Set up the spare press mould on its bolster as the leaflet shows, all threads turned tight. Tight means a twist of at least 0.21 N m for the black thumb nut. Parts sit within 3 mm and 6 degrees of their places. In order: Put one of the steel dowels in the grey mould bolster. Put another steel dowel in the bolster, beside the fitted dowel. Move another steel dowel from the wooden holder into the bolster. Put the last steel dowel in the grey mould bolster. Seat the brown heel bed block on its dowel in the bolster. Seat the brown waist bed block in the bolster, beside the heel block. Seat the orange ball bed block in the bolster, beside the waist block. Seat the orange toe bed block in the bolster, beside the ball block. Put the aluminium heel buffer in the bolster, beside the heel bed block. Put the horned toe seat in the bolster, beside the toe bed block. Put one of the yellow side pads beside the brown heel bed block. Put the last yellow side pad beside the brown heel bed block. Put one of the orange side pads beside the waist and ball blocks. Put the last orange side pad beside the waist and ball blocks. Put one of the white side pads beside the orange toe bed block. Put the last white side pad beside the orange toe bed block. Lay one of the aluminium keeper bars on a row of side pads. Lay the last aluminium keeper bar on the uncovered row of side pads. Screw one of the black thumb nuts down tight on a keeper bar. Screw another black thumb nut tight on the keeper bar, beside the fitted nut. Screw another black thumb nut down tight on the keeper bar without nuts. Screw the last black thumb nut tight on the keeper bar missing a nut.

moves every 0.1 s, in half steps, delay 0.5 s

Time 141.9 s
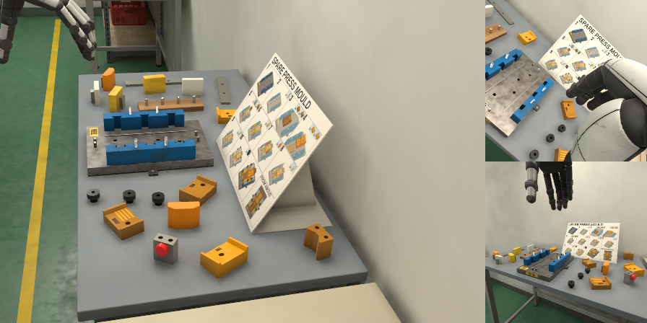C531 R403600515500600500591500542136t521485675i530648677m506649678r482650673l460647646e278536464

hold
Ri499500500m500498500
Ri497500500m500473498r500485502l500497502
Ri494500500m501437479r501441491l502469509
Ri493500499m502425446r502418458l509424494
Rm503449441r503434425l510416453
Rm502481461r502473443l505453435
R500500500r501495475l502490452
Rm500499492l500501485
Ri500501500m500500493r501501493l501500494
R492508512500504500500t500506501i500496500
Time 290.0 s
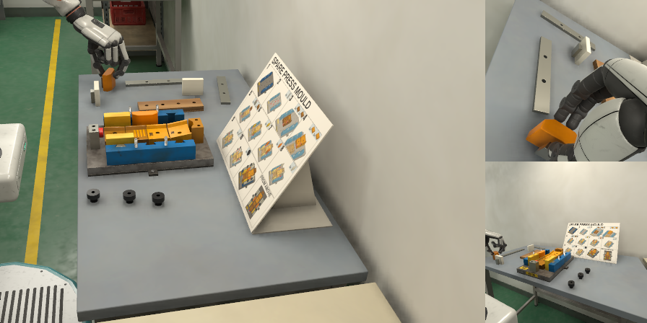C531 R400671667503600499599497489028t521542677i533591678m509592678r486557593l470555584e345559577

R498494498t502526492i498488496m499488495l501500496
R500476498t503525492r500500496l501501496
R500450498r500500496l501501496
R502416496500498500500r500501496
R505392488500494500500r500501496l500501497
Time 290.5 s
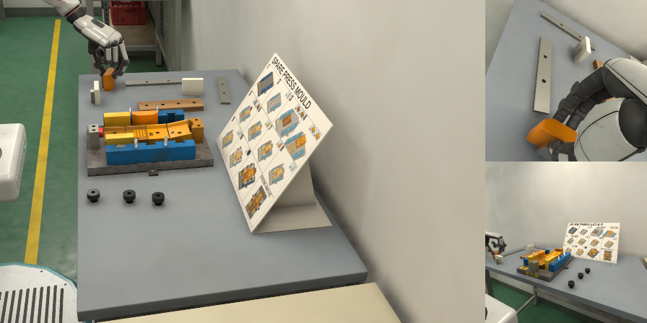C531 R400671667503600499599497489023t521545676i534588678m509589678r486557593l470555584e345559577

R517396459500482502500r500501496l500501497
R533414428500466502500
R544450403500454502500r499501497l500501497
R547478389500448502500
R543494396500452500500r500502498l500501498
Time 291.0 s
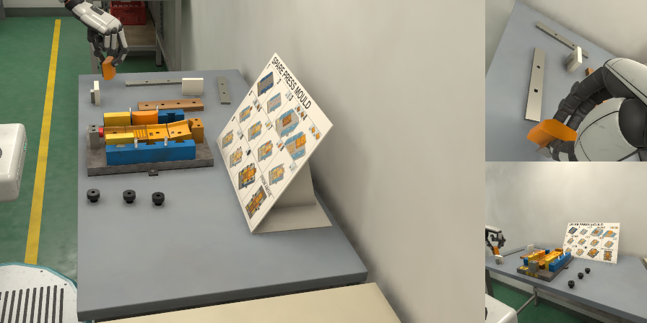C531 R400658667503600499600497491020t521546676i534587677m508588677r486558586l470557577e344557573

R538496410500458500500
R535498418498462500500r500502498
R533498428500468500500
R528498436500474500500
R526498442498476500500
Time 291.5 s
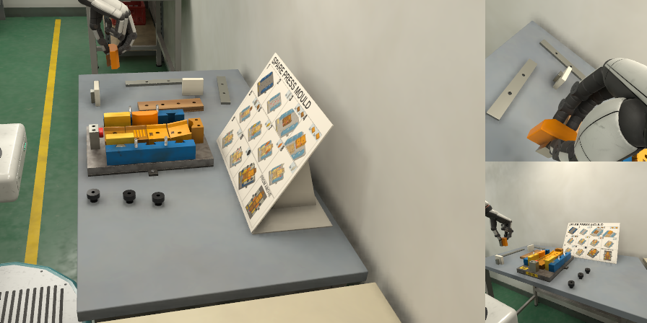C531 R410643644501600500596499529020t521546676i534587677m508588677r486559581l469559573e339550543

R526498446498476498500
R526498444498476498500
R524498441498476500500
R524498441498476502500
R525498446498476500500
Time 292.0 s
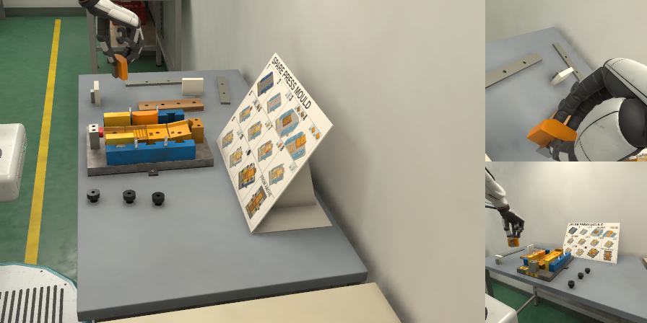C531 R419643623500600500580500560020t521546676i534587677m508588677r486561579l469559572e327551528

R526500444498474500500
R526502438498472502500
R530500432498468502500
R533498428498466500500
R535500420496462502500
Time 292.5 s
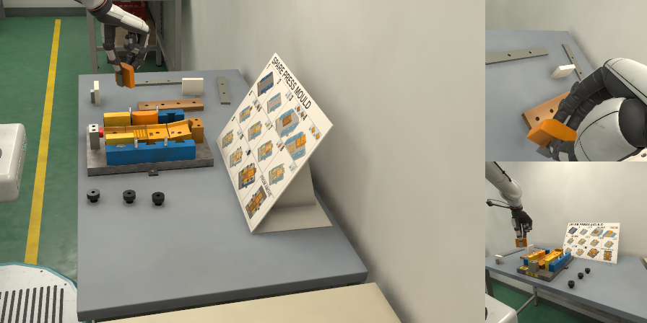C531 R426643608501600499563500577020t521546676i534587677m508588677r486561579l469559572e323551530

R540502406496456502500
R545502399496452502500
R547502389496446502500
R550506383494444504500
R547522391494448504500
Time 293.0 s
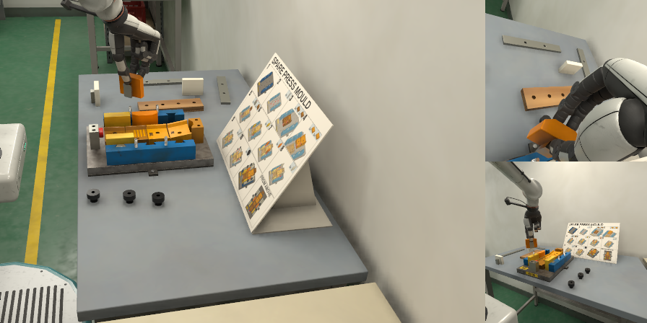C531 R434643590502600499536500593020t521546676i534587677m508588677r486561579l469559572e330550537

R538540408494456504500
R521550447494474504500
R507546480
R498528496496498502500
hold
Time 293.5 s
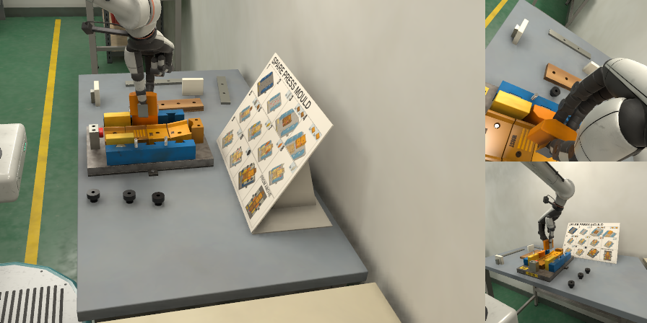C531 R448644561504600500488501599020t521546676i534587677m508588677r486561579l469559572e356552537

hold
hold
hold
R498500498498500500500
R498500498496502502500
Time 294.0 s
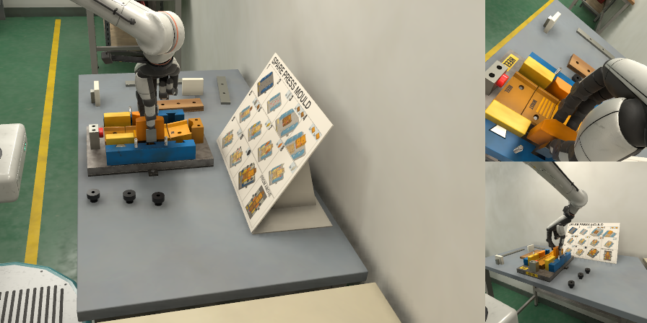C531 R451654554503600499476502597020t521546676i534587677m508588677r486561579l469559572e366555535

R498500498
R500500500
R498506500
R498510500
R498508498
hold
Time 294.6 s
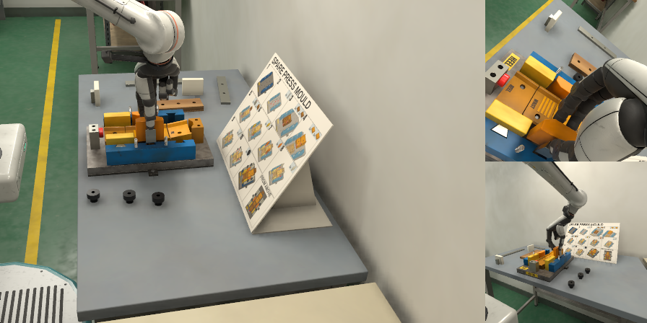C531 R451654554502600497477504597020t521546676i534587677m508588677r486561579l469559572e366555535

hold
hold
R498508498
R498518496
R498524498
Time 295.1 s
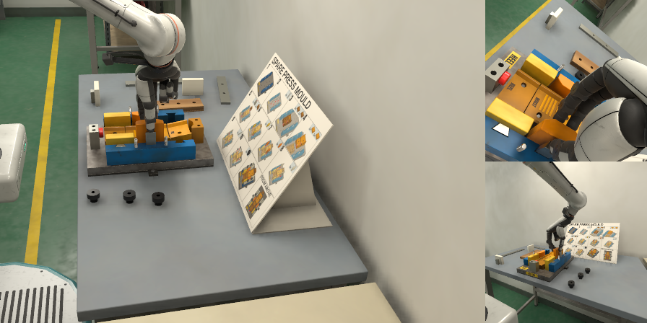C531 R451656554502600496477504597020t521546676i534587677m508588677r486561579l469559572e367555535

R500524498
R500524498
R498522498
R498512498
hold
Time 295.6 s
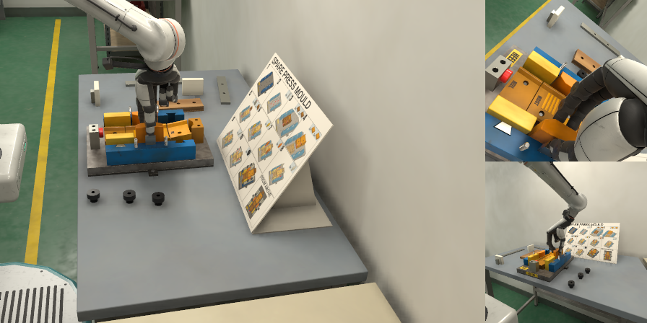C531 R451659553502600497477504597020t521546676i534587677m508588677r486561579l469559572e368555535

hold
R498498498t503519494i498491497m500492497
Rt501506498i499497499m500497499
Rt500499500i500501500m500501500
Rt500499500m500501500
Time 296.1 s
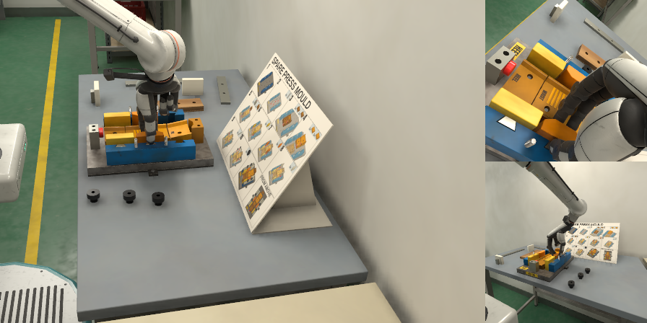C531 R451664553502600497477504597020t521546676i534587677m508588677r486561579l469559572e370556535

Rt500499500i500502500m500502500
Rt500498500i500502500m500502500
Rt500494500i500504500m500504500r500499502l500499502
Rt500495500i500504500m500504500
Ri500502500m500502500r500497508l500499506
Rr500498506l501499504
R498496500l501498508
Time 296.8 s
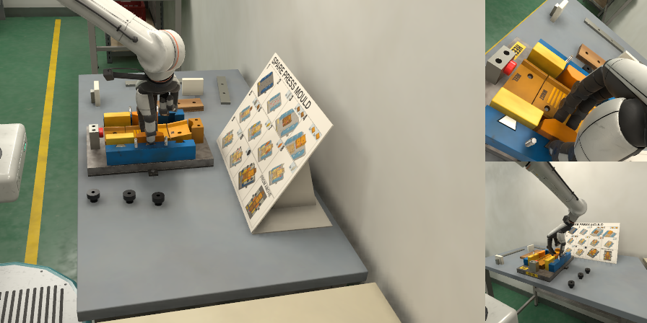C531 R451664553502600496477504597026t521544676i533590678m509591677r486561579l469559572e370556535

R498486500r500500503
R500474500l501499505
R498468500i500501500r500500503
R498470500r500500503l501500502
R498480500r500500503
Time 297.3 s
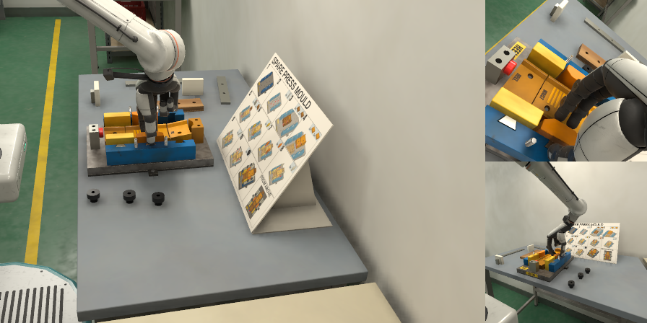C531 R451664553502600496477504597034t521539676i533594678m509595677r486558587l469556579e370556535

Rr500500503
Rr500499502
hold
R500496502t500502500i500499500m500498500
R501484516t501502500i500501500m501500500
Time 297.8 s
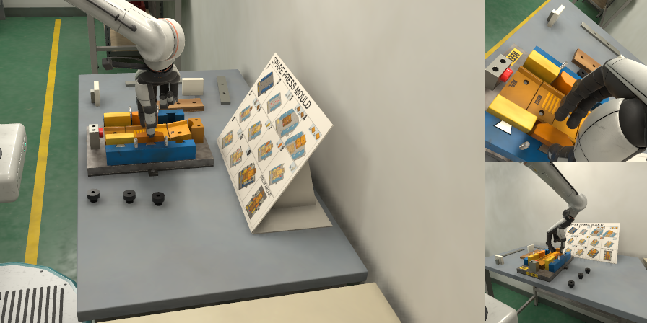C531 R451657553502600496477504597034t521539676i533595678m509594677r486558592l470555585e367555535

R506474536t501510498i500497499m500496499r499501497l500500498
R512478571502502500500t500502500i500497500m500498500r499500500l500500499
R516492599t500505499i500498500m500497500r500500499l500500499
R519500617502502500500t500497501i500501501m500500501r500500502l500500501
R520500622504502500500t500499500i500501500r500500501
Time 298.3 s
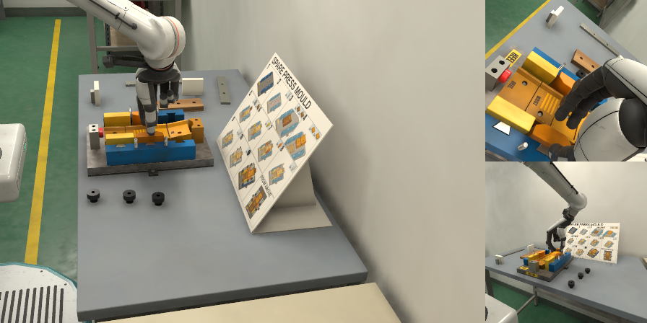C531 R451656555502600496477504597032t521540676i533594678m509593677r486557594l470555585e367555535

R520498624t501507498i500496499m500496498r500501498l501500498
R520498624506500498500t500498500i500498500m501500500r500500501l501500500
R518498621506502496500m500501501r500500501
R520498624506502496500t499494502
R520498622
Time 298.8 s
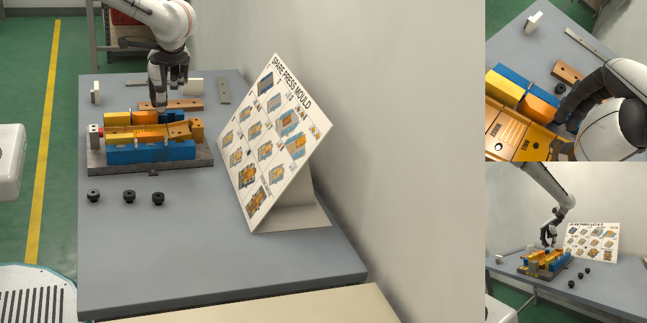C531 R456654581500600497479503598027t522544676i533593678m509591678r486557594l469555584e371557542

R520500624506502498500
R518500621
R520498624506502496500
R520498622508502497500
R520502620
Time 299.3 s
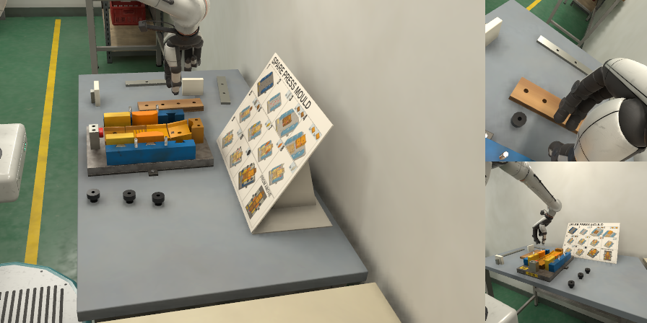C531 R461654612500600498479502598028t521542677i534591678m509591678r486557594l470555584e378561550

R519518607506502498500
R514534591
R509542551
R503542520
R500526502
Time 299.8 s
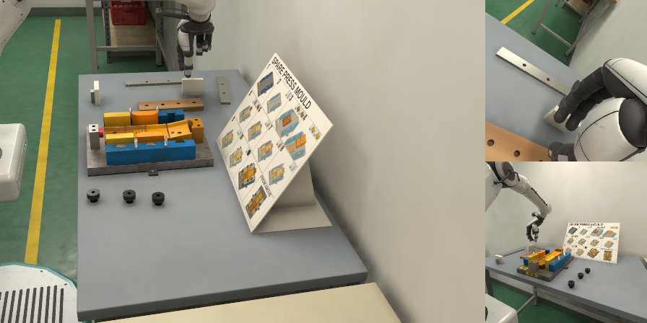C531 R467654649499600501481499598028t521542677i534591678m509591678r486557594l470555584e391574568

hold
R500496496
hold
hold
hold
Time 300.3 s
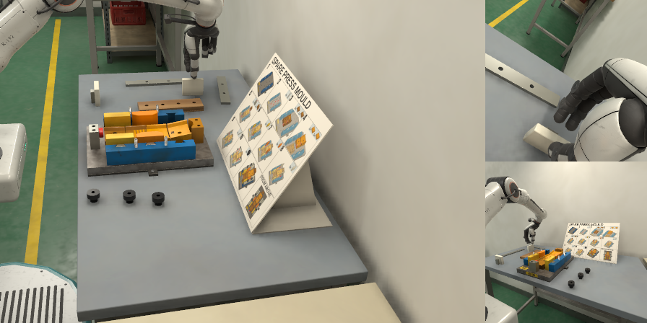C531 R469664663499600502481498598028t521542677i534591678m509591678r486557594l470555584e396583575

R498512500
R498526502502500500500
R498532502
R500524500
R498514498
hold
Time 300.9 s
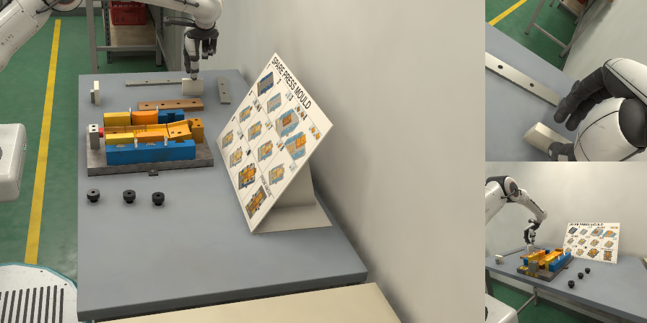C531 R469664663499600503481497598028t521542677i534591678m509591678r486557594l470555584e395582575

hold
hold
hold
hold
hold
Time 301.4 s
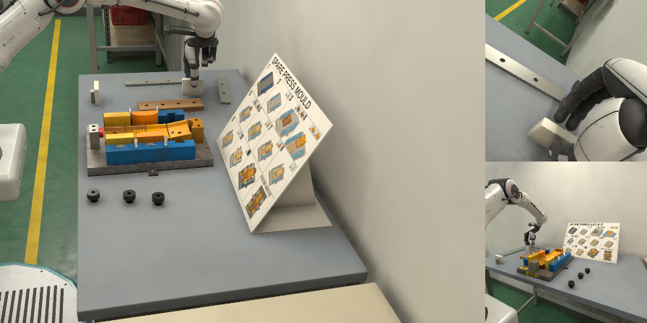C531 R469671663499600504481496598028t521542677i534591678m509591678r486557594l470555584e396584576

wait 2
Rt500506500i500496500m500494500
hold
Rt500506500i500496501m500498500
Rt500501499i500496500m500501499
Ri500494500
Ri500494500
Rt500499500i500494500
Rt501508498i499496498m500497499r500500499l500500499
Rt502517495i498493496m500493497r500500496l500500496
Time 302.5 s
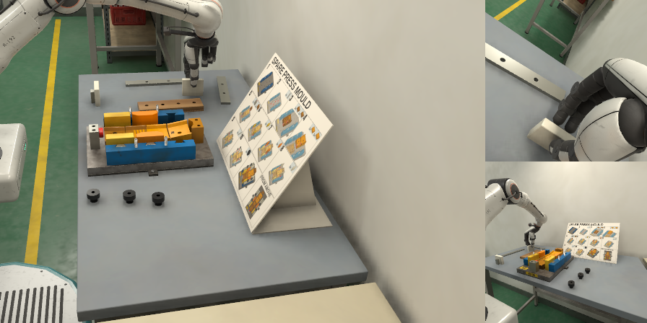C531 R469671663499600504481496598019t521547677i534586679m509587679r486557594l470555584e396584576

Rt502521494i498491496m499491497r500500496l501501496
R498484496i498488495m499493497r500500496l501501496
R498460496t503516495m499492497r500500496l501501496
R499428492t503517494i497488495m500491496r500501496
R497398482t503519494i497488496m500490496r500501496l500501497
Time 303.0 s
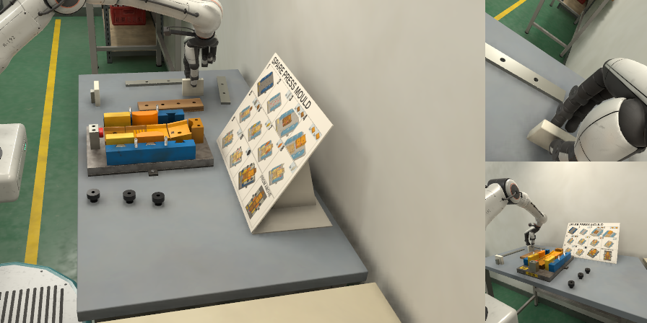C531 R469671663499600504481496598014t521548676i534582678m509586677r486557593l470555584e396584576

R495396452500498500500r500501496l500501497
R490426407502498500500r500501496l500501497
R488460375502498500500r499501497l500501497
R485482363502498502500
R483494361500498504500r499502498l500501498
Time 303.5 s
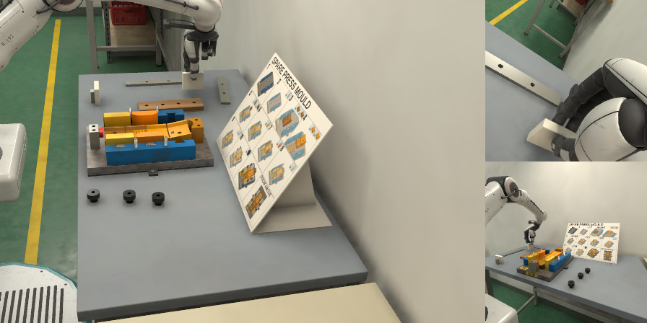C531 R469660662499600504481496598010t521551675i533581677m509584676r486557586l470557577e394580574

R483498359500496504500
R483498359
R483500357500496504500
R483504365
R484510375498498504500
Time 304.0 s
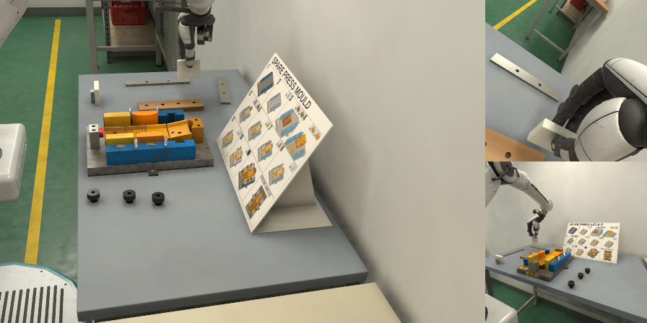C531 R466646634501600507480493598010t521551675i533581678m509583676r486559581l469559573e384565557

R488520409498498504500
R493534449
R495534482
hold
R498502498
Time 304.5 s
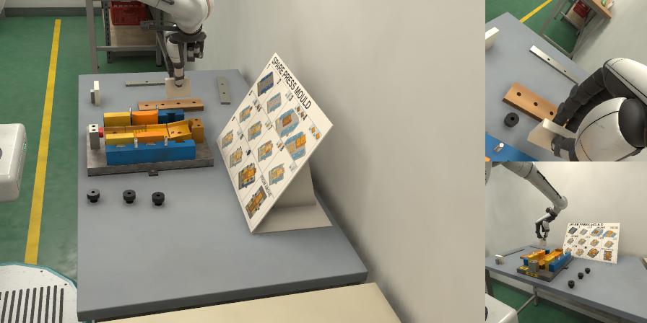C531 R462647598500600510477491597010t521551675i533581678m509583676r485560580l469559572e376559544

hold
hold
R498502498504506502500
R498502496508512504500
R498500496506510504500
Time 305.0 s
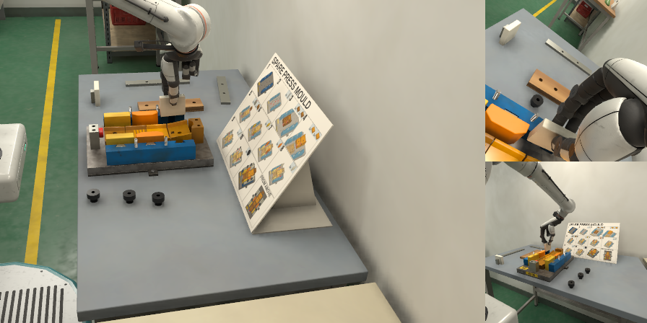C531 R461653588499600509477491597010t521551675i533581678m509583676r485560580l469559572e378560542

hold
hold
hold
hold
R498500500
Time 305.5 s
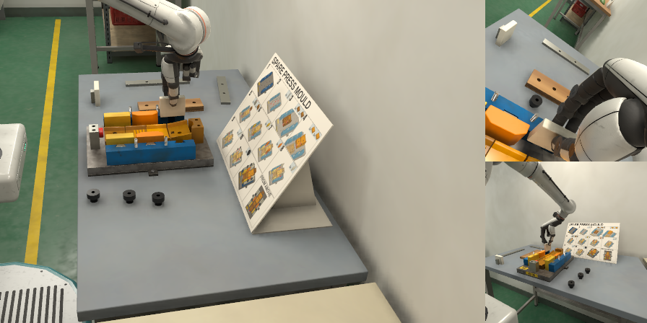C531 R461654588497599511481488598010t521551675i533581678m509583676r485560580l469559572e378560542

hold
R498500498
R496504498
R496510498
R498508500
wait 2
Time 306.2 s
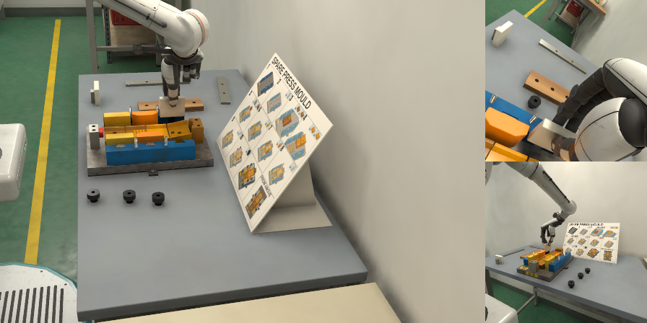C531 R461654588497599512483487598010t521551675i533581678m509583676r485560580l469559572e378560541

hold
R498508500
R496518500
R496524500i499489496m499490495r500501499
R498524500
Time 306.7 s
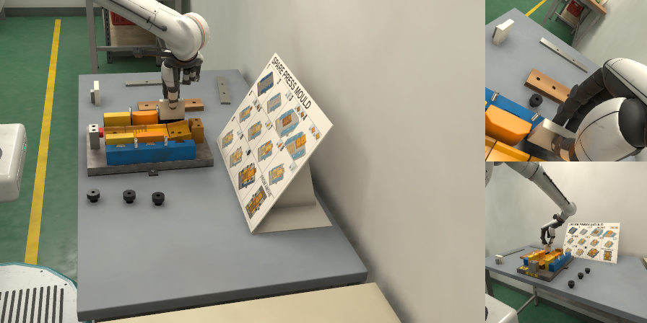C531 R461656588497599512483487598010t521551675i533581678m509583676r485560580l469559572e379560541

R498524500
R498520498
R498510498
hold
hold
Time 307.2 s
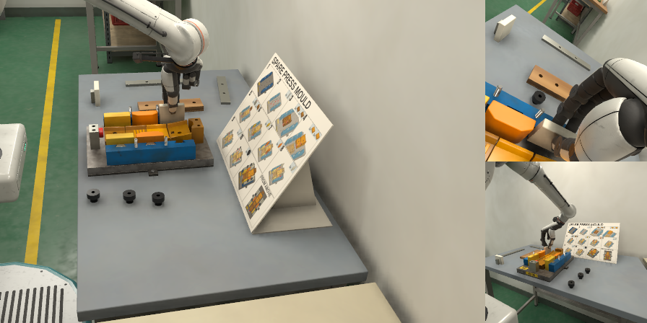C531 R461661588497599512483487598010t521551676i534580678m509583676r486560579l469559572e380561542

R498498500t502515495i498492497m500493496
Rt501505499i499497499m500497499
Rt500499500i500501500m500501500
Rt500499500i500501500m500501500
Rt500499500i500502500m500502500
Rt500498500i500502500m500502500
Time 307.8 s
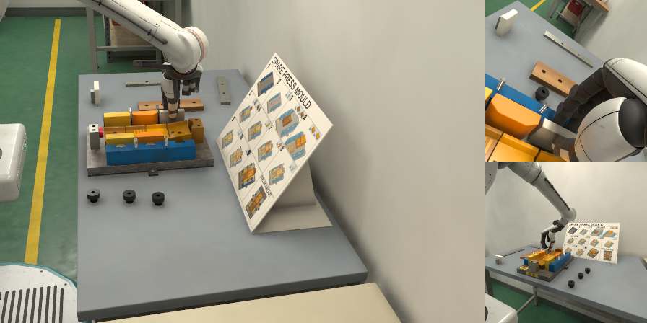C531 R461664588497599512483487598010t521551676i534580678m509583676r486561579l469559572e381562542

Rt500495500i500507500m500505500r500499502l500499502
Ri500507500m500506501r500496505l501496504
Rt501496500m500504501r500498508l500499506
Ri500502500m500501501r500499506l502497506
R498496498l501499507
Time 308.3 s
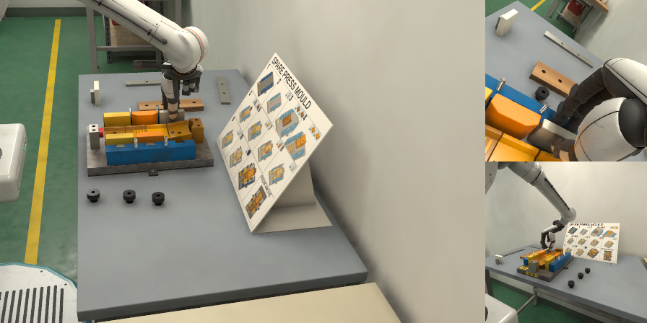C531 R461664588497599512483487598015t521548676i534583678m509586677r486561579l469559572e381562542

R498478498r500500503l501499506
R496458504500504500500t500499501r500500503
R484454527500522500500r500500503
R471462554498540498500r500500503
R455476575496554498500
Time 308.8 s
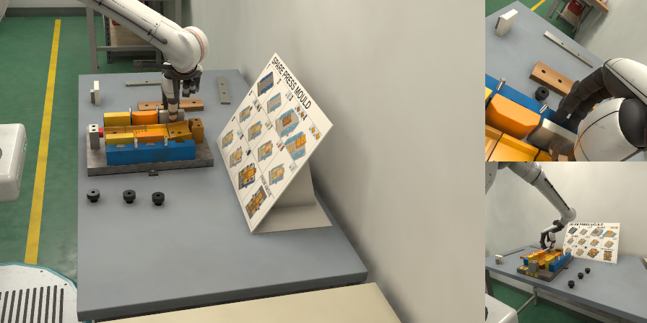C531 R461664588497599512483487598027t521543676i534590678m509591678r486558587l469556578e381562542

R447488583496562498500r500500502
R445496575496556498500
R446496561498548496500
R449498553498544496500
R451498545500538498500
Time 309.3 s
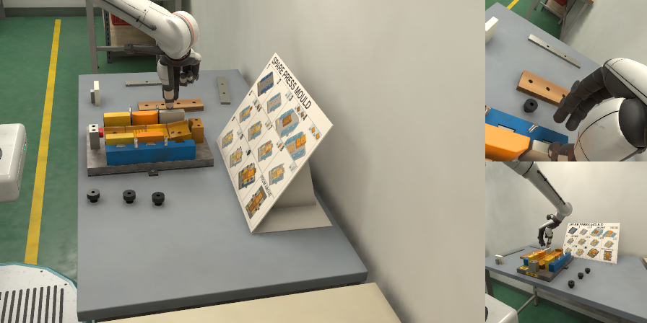C531 R457655596499599511504489599028t521542677i534590678m509591678r486558592l470555584e365554543

R460496536500528498500
R464496526500520498500
R467498522500518498500
R467498522500518500500
R469496522500518500500
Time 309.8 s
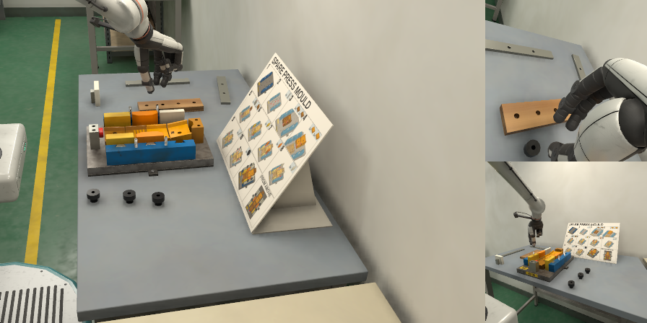C531 R445655613503600507547493588028t521542677i534591678m509591678r486557594l470555584e346550542

R468496524500518500500
R465498522500518500500
R461498520500518502500
R459498517500516502500
R459498517500516502500
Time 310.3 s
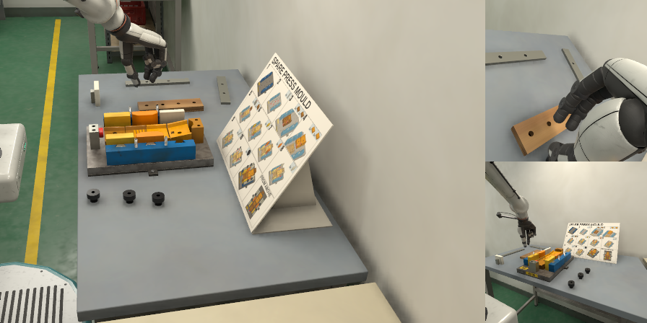C531 R434655621504600505567493574028t521542677i534591678m509591678r486557594l470555584e335550537

R459500517500518502500
R457500517500518502500
R444500523498522502500
R432500526498528502500
R428500528498530502500
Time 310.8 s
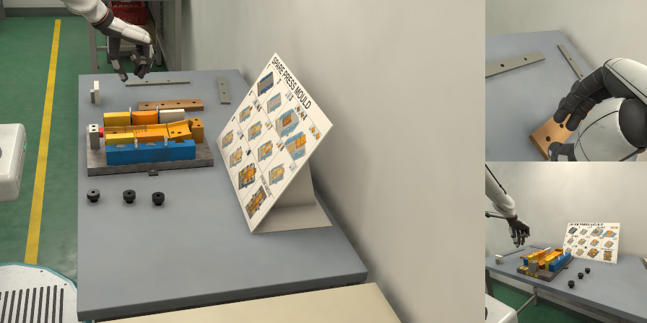C531 R424655626505600503578494562028t521542677i534591678m509591678r486557594l470555584e332550533

R424514529498530504500
R422532529498532504500
R445546521498522504500
R475546508498508504500
R494532498500502504500
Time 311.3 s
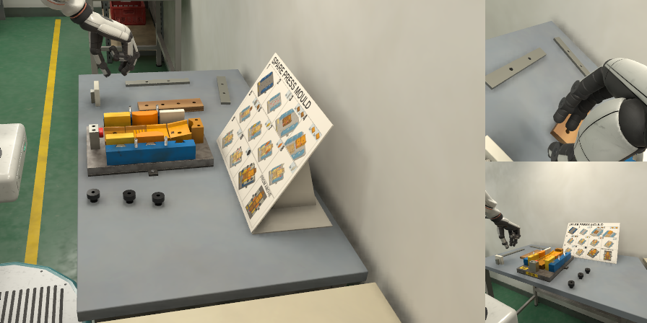C531 R409655632505600502590495542028t521542677i534591678m509591678r486557594l470555584e333550531

hold
hold
hold
hold
hold
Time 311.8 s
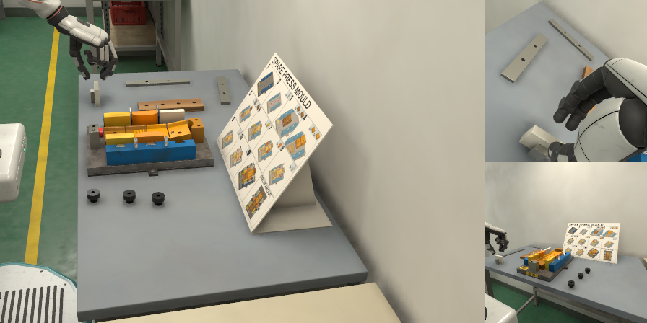C531 R396664638504600500597496524028t521542677i534591678m509591678r486557594l470555584e337550539

R502500498
hold
hold
hold
R504512498
R506526500
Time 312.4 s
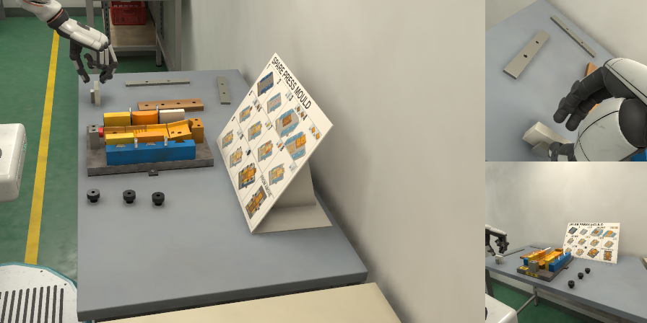C531 R396664638503600500597497524028t521542677i534591678m509591678r486557594l470555584e337550539

R504532500
R500530498
R500516496
hold
hold
hold
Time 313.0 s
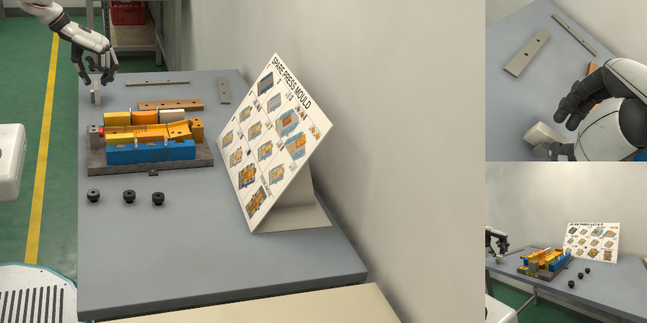C531 R397667638503600500597497524028t521542677i534591678m509591678r486557594l470555584e338550542

Rt500504500i500498500m500498500
Rt500506500i500495500m500495500
Rt500506500
Rt500506500i500495500m500495500
Rt500505500i500495500m500495500
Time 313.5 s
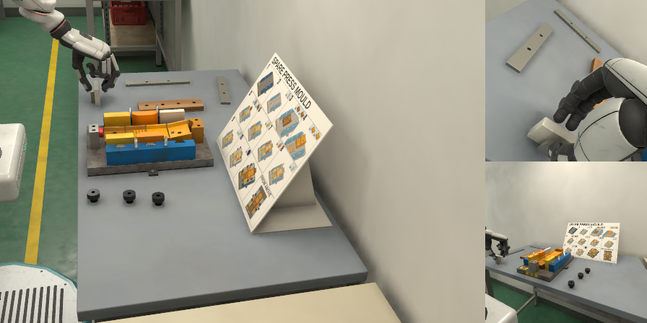C531 R397672638503600500597497524028t521542677i534591678m509591678r486557594l470555584e339550544

Rt500506500i500495500m500495500
Rt500502499i499499500m500499500
R500500498t501511496i498496498m500496498r500500498l500500499
Rt502520493i498491497m499492496r500500496l501500496
Rt503527490i498488495m499489494r500500496l501501496
